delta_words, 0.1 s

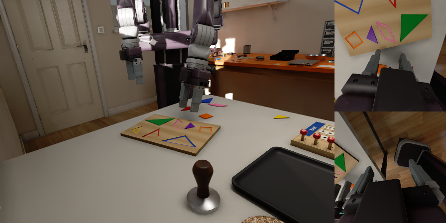R -139 158 817, 0 100 0, -44 0 90, 94. L 54 229 642, -24 96 -16, -55 0 83, 50. Camera 277, -3 35 94, 100 8 0

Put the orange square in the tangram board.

R right 0 tipaway 0 L right 38 down 10 away 10 cw 3
